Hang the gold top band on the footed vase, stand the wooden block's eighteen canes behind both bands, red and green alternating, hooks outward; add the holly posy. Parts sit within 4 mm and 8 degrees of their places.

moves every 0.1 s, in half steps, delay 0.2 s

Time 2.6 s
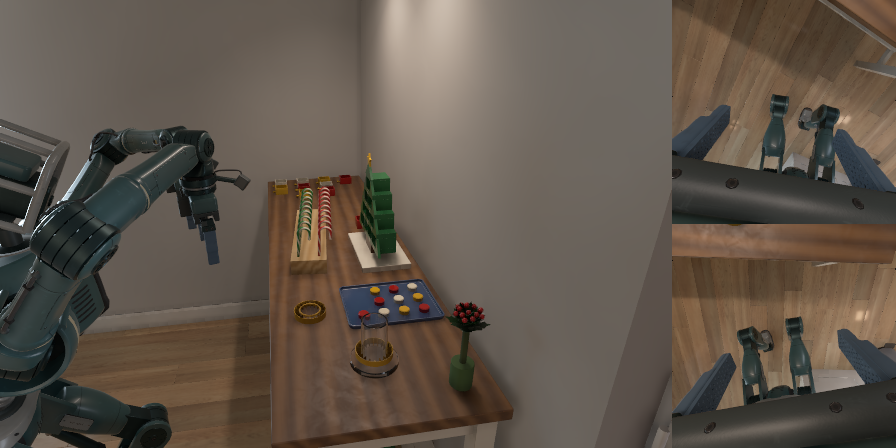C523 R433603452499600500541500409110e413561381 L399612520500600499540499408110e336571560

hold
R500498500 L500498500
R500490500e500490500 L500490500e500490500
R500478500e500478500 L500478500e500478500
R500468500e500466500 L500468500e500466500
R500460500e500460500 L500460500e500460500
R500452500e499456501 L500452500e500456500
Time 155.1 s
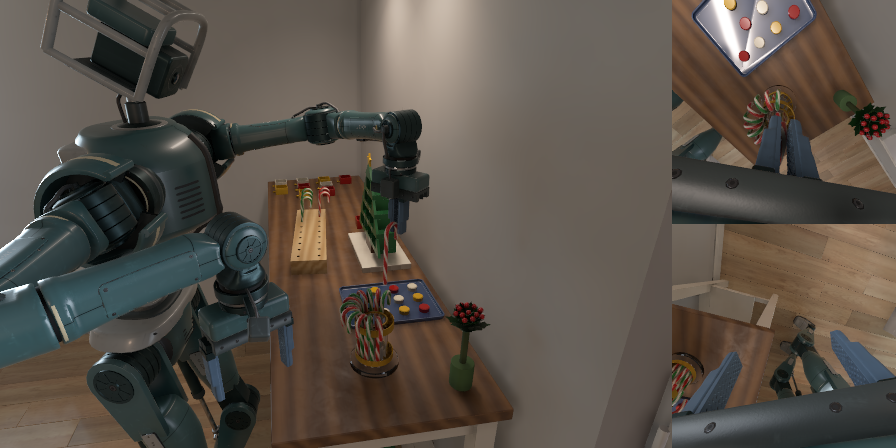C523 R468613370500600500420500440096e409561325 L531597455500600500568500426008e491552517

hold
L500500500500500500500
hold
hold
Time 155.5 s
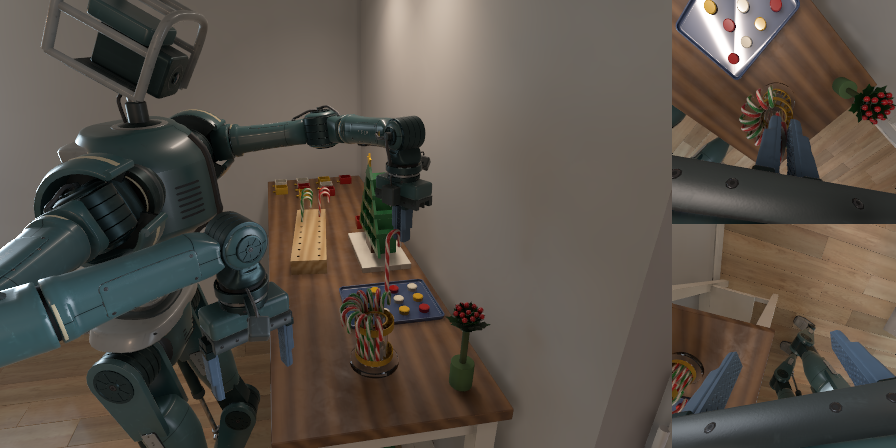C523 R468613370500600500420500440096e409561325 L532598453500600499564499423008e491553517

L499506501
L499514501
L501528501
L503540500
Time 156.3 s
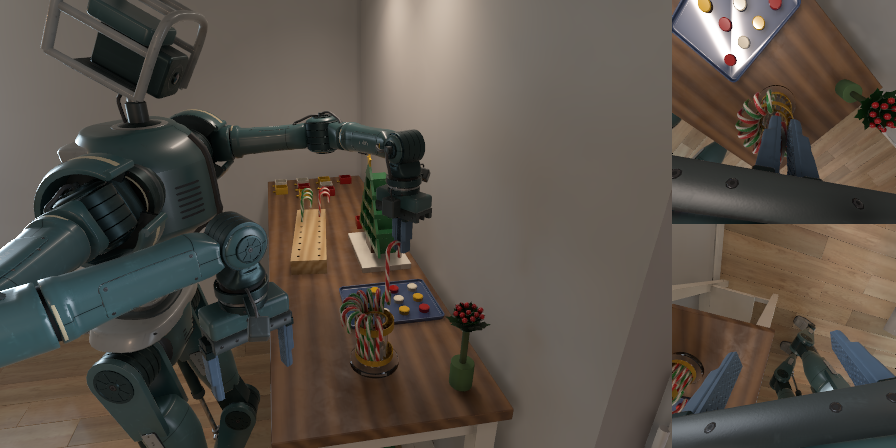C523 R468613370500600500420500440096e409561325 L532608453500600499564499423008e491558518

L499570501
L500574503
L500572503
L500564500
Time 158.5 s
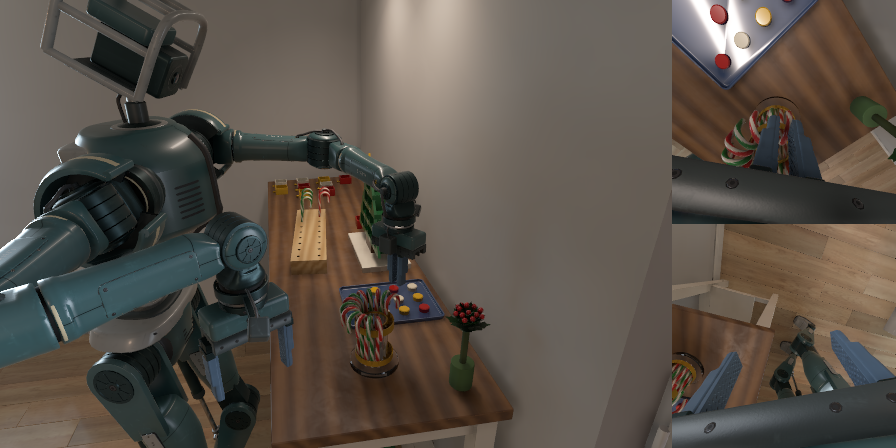C523 R468613370500600500420500440096e409561325 L529624460501600499577499436011e491566525

L442500609499392501500
L441504610499390501500e456498615
L442504609499390501500e448492609
L445502609500388503500e439496603
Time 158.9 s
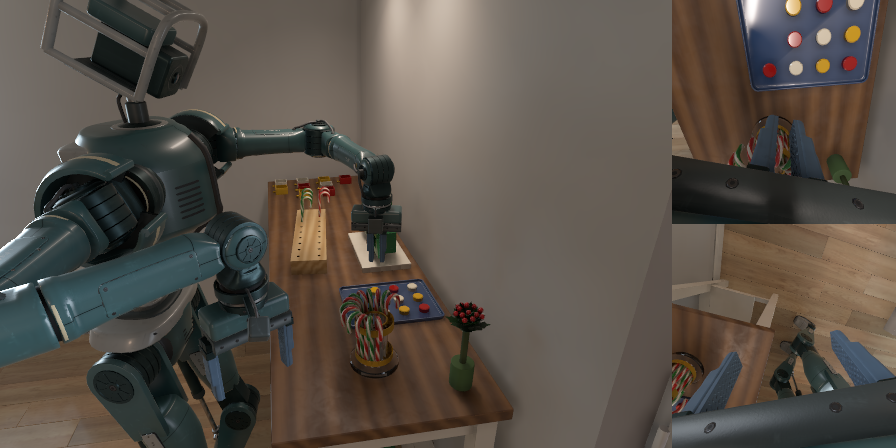C523 R468613370500600500420500440096e409561325 L518622481501600499600499504014e484565549

L452502610500388503500e432500596
L459504612500390503500
L465504609500390503503
L466502608501390501500
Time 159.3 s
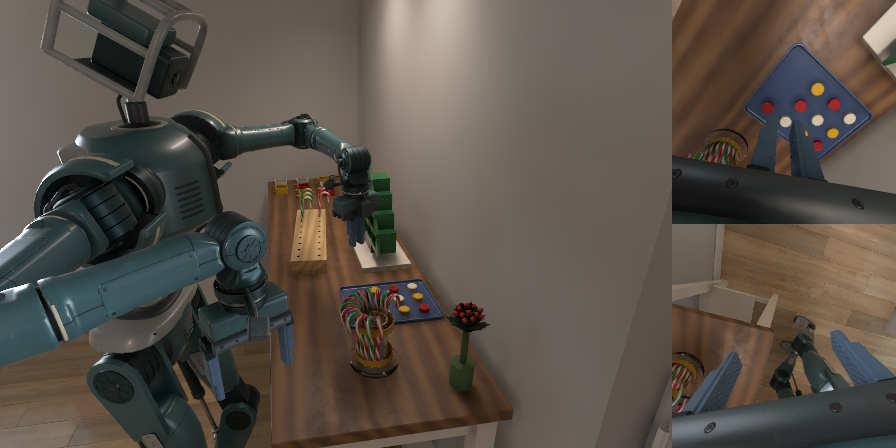C523 R468613370500600500420500440096e409561325 L508623504500600499567501574014e470565570

L468502609503390503500
L468502609501390501500
L468502609501390501500
L468502609501390501500
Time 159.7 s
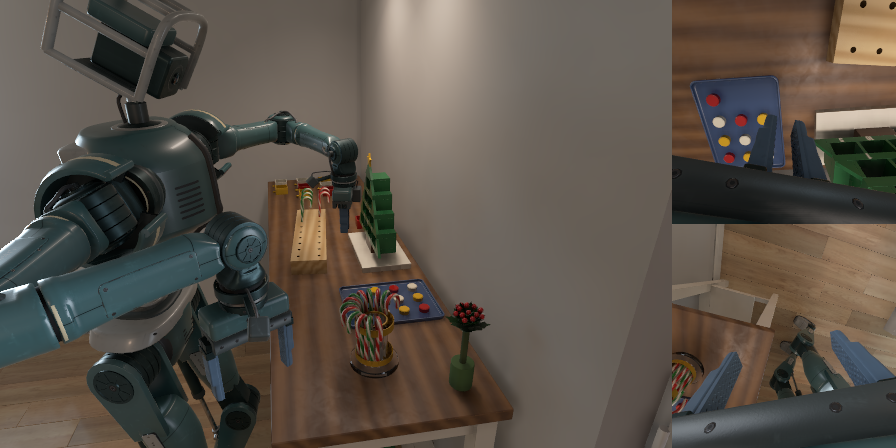C523 R468613370500600500420500440096e409561325 L502623527500600499495501600017e453565584

L469502608501390501500
L468502606501390501503
L466502608501390501500
L468502609501390499500
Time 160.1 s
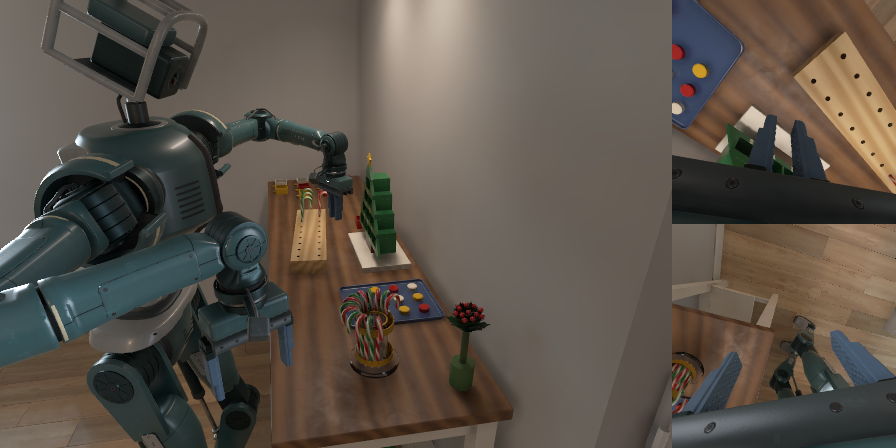C523 R468613370500600500420500440096e409561325 L495624549499600499425500566019e434564592

L470502609501390499500
L469502608500390500500
Re499500499 L469502608501392501500e439496501
L468502609501392501500e446500500
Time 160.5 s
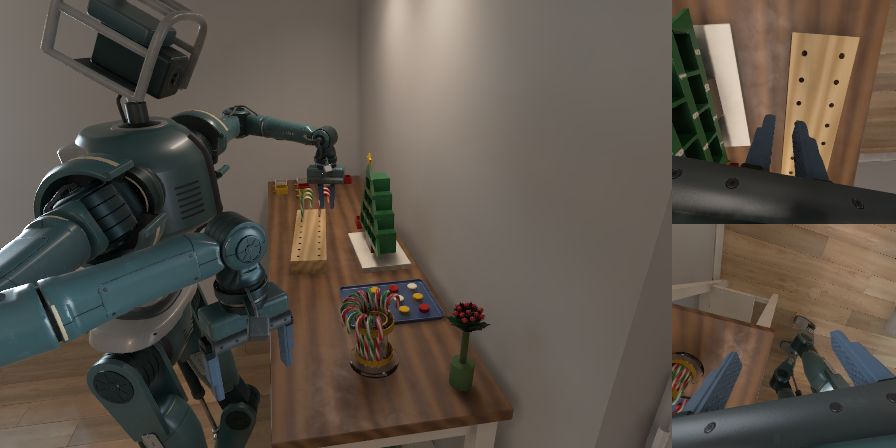C523 R468613370500600500420500440096e409561325 L489624572500600498400500492020e417561595

L469502608500390500503
L466502608501390501500
L468502606501392501500
L470502603503394500500
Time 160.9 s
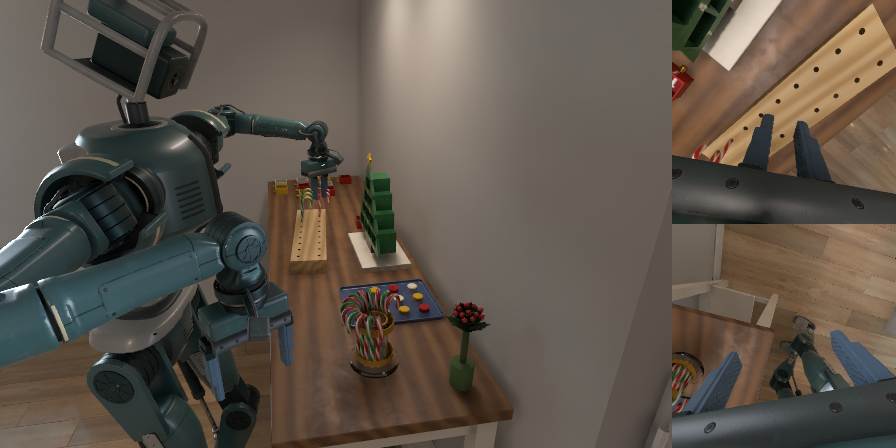C523 R468613370500600500420500440096e409561325 L483625595500600498435499424023e408561595

L475508591503408500500
L479514569501430501500e499504501
L487518541500458500500e501506501
L496516518500480500500e501504501
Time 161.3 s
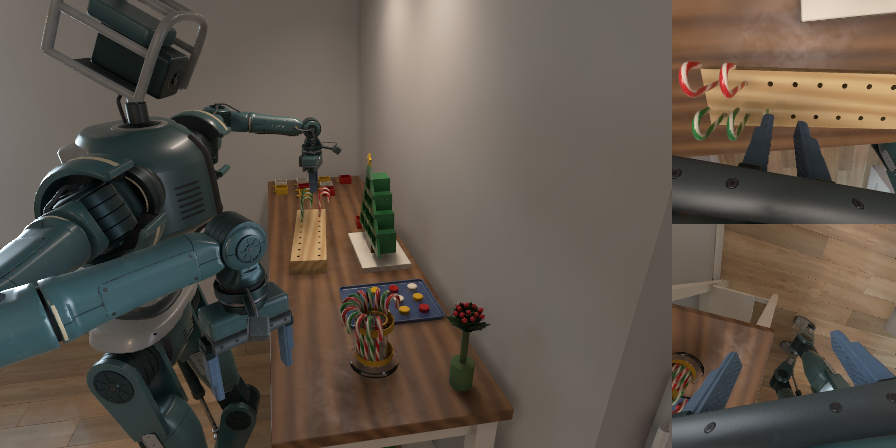C523 R468613370500600500420500440096e409561325 L477626613500600498495498400023e405560594

L500510506
hold
L500500500
hold
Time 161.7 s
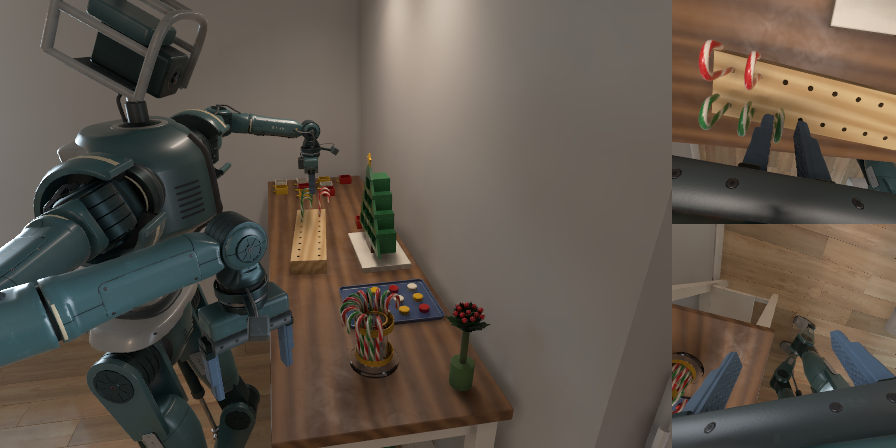C523 R468613370500600500420500440096e409561325 L477628616500600498504498400023e406561594

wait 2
L500506500
L500514500501500501500
L499526501500500503500
L499534501501500504500
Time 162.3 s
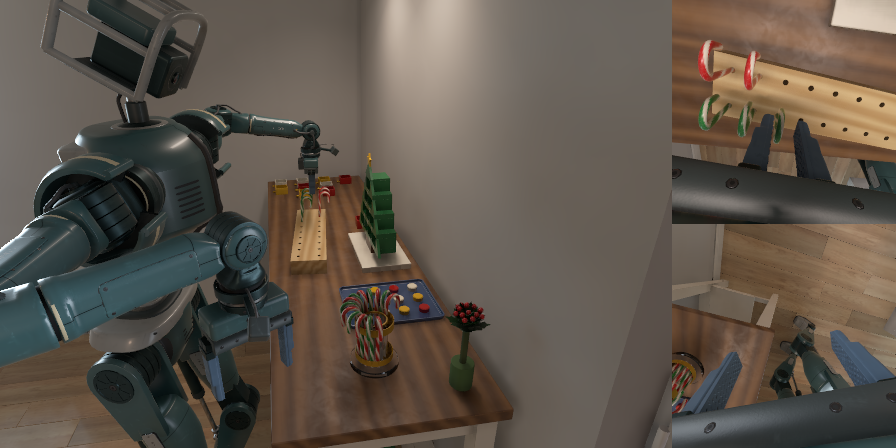C523 R468613370500600500420500440096e409561325 L477630616500600499504499400023e406561594

L497538500
L499536499500500503500
L500528500
L500518500500500500485
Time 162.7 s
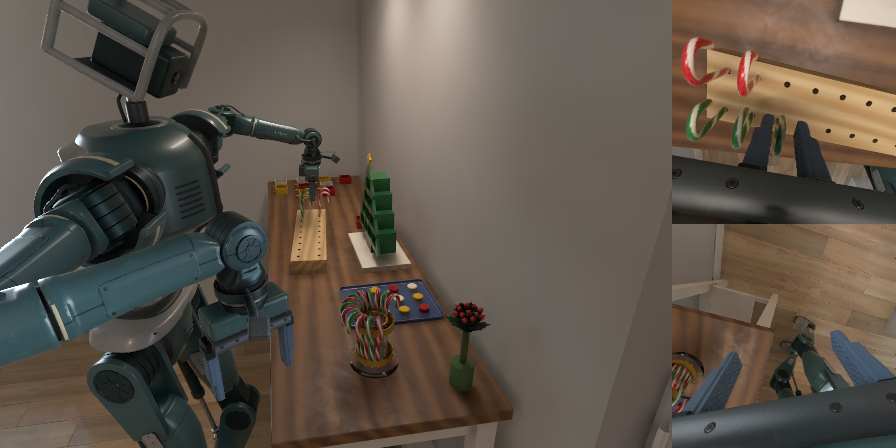C523 R468613370500600500420500440096e409561325 L476637616497600499504499400023e409561595

L499510501
hold
hold
L501498499500500500497
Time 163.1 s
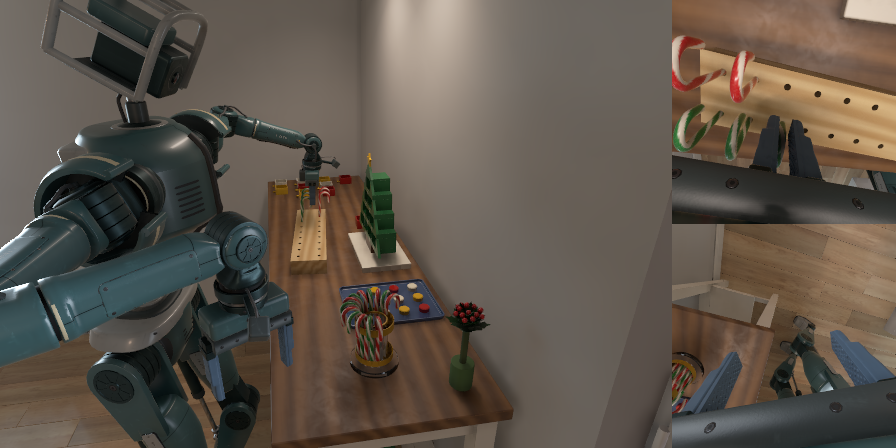C523 R468613370500600500420500440096e409561325 L476640616497600499504499400008e409561595

L501490499
L500478500
L501452499
L500428494500502500500
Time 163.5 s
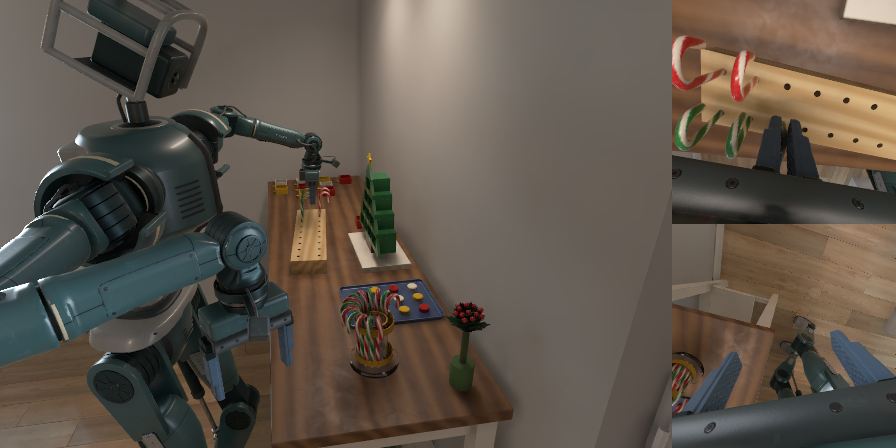C523 R468613370500600500420500440096e409561325 L476638616497600499504499400008e409561595

L503406477500510500500
L503396458499516501500e482502499
L504392439499522501500e486506497
L506394426500530500500e494506500
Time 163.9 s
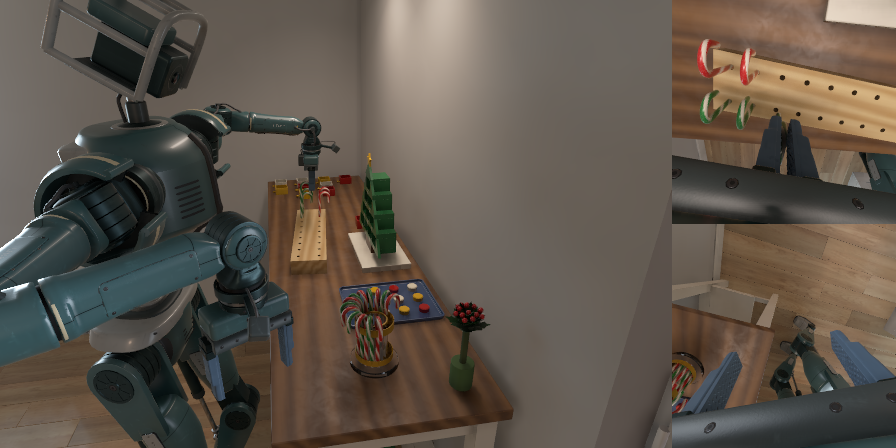C523 R468613370500600500420500440096e409561325 L477620612497600499498499400008e405560594

L507402419499538499500
L511416418497548500500
L517444421496568501500
L524468422496586501500
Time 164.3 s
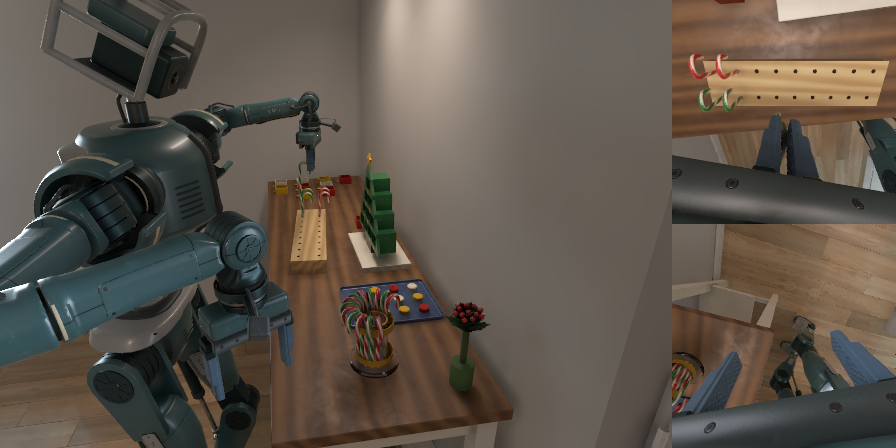C523 R468613370500600500420500440096e409561325 L478599596498600500472499404008e405561594

L528488426496600501500
L528498426497606500500
L530500425496608499500
L532500422496608499500
